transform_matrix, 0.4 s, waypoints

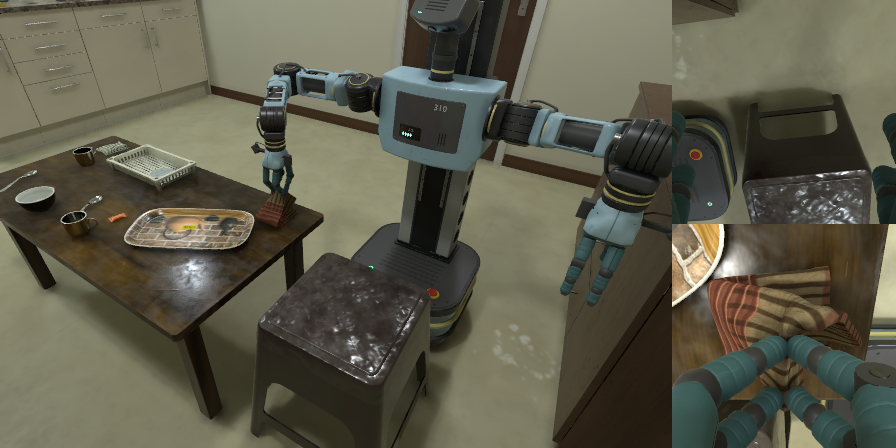R 349 -356 112, 0 0 -100, -100 -1 0, 0, tips 18 -5 132, 19 9 132, -19 8 132, -19 -8 133. L 489 445 277, 0 0 -100, 100 -9 0, 112, tips 19 66 131, 19 -66 131, -19 -66 131, -19 66 131. Camera 1128 350 705, -69 -44 -57, -54 84 1
right matrix: 0.012 -1.000 -0.002 0.349 -1.000 -0.012 -0.001 -0.356 0.001 0.002 -1.000 0.112; gripper: 0.000; thumb: 0.018 -0.005 0.132; index: 0.019 0.009 0.132; middle: -0.019 0.008 0.132; ring: -0.019 -0.008 0.133
left matrix: 0.085 0.996 0.002 0.489 0.996 -0.085 0.001 0.445 0.001 0.002 -1.000 0.277; gripper: 0.112; thumb: 0.019 0.066 0.131; index: 0.019 -0.066 0.131; middle: -0.019 -0.066 0.131; ring: -0.019 0.066 0.131

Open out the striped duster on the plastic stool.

right matrix: -0.098 -0.992 0.082 0.370 -0.995 0.095 -0.035 -0.348 0.027 -0.085 -0.996 0.242; thumb: 0.019 0.024 0.112; index: 0.019 -0.032 0.101; middle: -0.019 -0.032 0.100; ring: -0.019 0.034 0.100
